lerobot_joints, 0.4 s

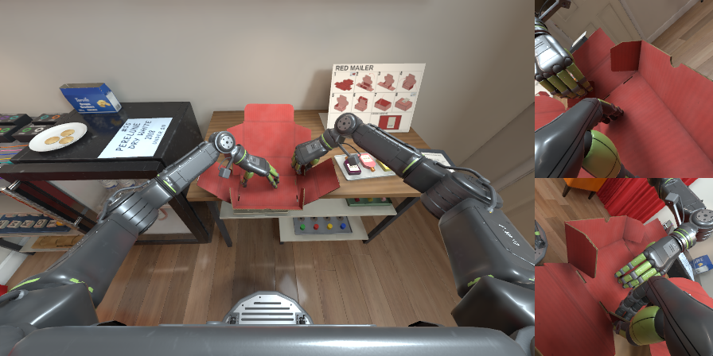R joints 68 34 -69 70 103 -69 -81, 556 -131 875, 21 5 -98, -23 97 0, 3, tips 15 38 125, 21 57 125, 4 54 126, -12 53 122, -28 53 109. L joints 55 20 -56 72 83 -72 -55, 517 28 835, 2 -3 -100, 2 100 -3, 96, tips 15 11 122, 21 -106 124, 4 -107 125, -13 -107 122, -28 -104 102. Torso joints 412. Base. Head 0 50. Camera 98 -1 1377, 64 0 -77, 0 -100 0
{"right_j1.pos": 67.7, "right_j2.pos": 33.8, "right_j3.pos": -69.3, "right_j4.pos": 69.8, "right_j5.pos": 103.2, "right_j6.pos": -69.4, "right_j7.pos": -80.5, "right_grip.pos": 3, "right_thumb_x.pos": 15.1, "right_thumb_y.pos": 37.9, "right_thumb_z.pos": 124.8, "right_index_x.pos": 20.8, "right_index_y.pos": 56.7, "right_index_z.pos": 125.3, "right_middle_x.pos": 4.2, "right_middle_y.pos": 54.3, "right_middle_z.pos": 126.0, "right_ring_x.pos": -12.3, "right_ring_y.pos": 52.6, "right_ring_z.pos": 122.3, "right_little_x.pos": -27.9, "right_little_y.pos": 53.1, "right_little_z.pos": 109.4, "left_j1.pos": 55.3, "left_j2.pos": 20.3, "left_j3.pos": -56.4, "left_j4.pos": 72.1, "left_j5.pos": 83.1, "left_j6.pos": -71.8, "left_j7.pos": -54.5, "left_grip.pos": 100, "left_thumb_x.pos": 15.2, "left_thumb_y.pos": 11.5, "left_thumb_z.pos": 122.3, "left_index_x.pos": 21.1, "left_index_y.pos": -105.7, "left_index_z.pos": 124.2, "left_middle_x.pos": 4.0, "left_middle_y.pos": -106.5, "left_middle_z.pos": 125.0, "left_ring_x.pos": -12.7, "left_ring_y.pos": -107.1, "left_ring_z.pos": 121.7, "left_little_x.pos": -28.0, "left_little_y.pos": -104.0, "left_little_z.pos": 102.4, "t1.pos": 411.9, "forward.pos": 0.0, "left.pos": 0.0, "turn_left.pos": 0.0, "pan.pos": 0.1, "tilt.pos": 50.0}

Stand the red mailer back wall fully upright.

{"right_j1.pos": 65.9, "right_j2.pos": 36.4, "right_j3.pos": -69.9, "right_j4.pos": 76.8, "right_j5.pos": 100.2, "right_j6.pos": -64.6, "right_j7.pos": -72.8, "right_grip.pos": 0, "right_thumb_x.pos": 16.0, "right_thumb_y.pos": 51.6, "right_thumb_z.pos": 121.2, "right_index_x.pos": 20.8, "right_index_y.pos": 50.2, "right_index_z.pos": 123.6, "right_middle_x.pos": 4.1, "right_middle_y.pos": 48.5, "right_middle_z.pos": 124.3, "right_ring_x.pos": -12.3, "right_ring_y.pos": 49.9, "right_ring_z.pos": 121.3, "right_little_x.pos": -27.8, "right_little_y.pos": 49.5, "right_little_z.pos": 109.4, "left_j1.pos": 54.7, "left_j2.pos": 20.0, "left_j3.pos": -57.2, "left_j4.pos": 70.9, "left_j5.pos": 82.5, "left_j6.pos": -71.8, "left_j7.pos": -54.9, "left_grip.pos": 91, "left_thumb_x.pos": 17.0, "left_thumb_y.pos": 7.8, "left_thumb_z.pos": 123.2, "left_index_x.pos": 21.5, "left_index_y.pos": -105.0, "left_index_z.pos": 124.4, "left_middle_x.pos": 4.7, "left_middle_y.pos": -96.6, "left_middle_z.pos": 127.4, "left_ring_x.pos": -12.6, "left_ring_y.pos": -107.1, "left_ring_z.pos": 121.9, "left_little_x.pos": -28.4, "left_little_y.pos": -104.4, "left_little_z.pos": 101.9, "t1.pos": 411.5, "forward.pos": 0.0, "left.pos": 0.1, "turn_left.pos": 0.0, "pan.pos": 0.1, "tilt.pos": 50.0}
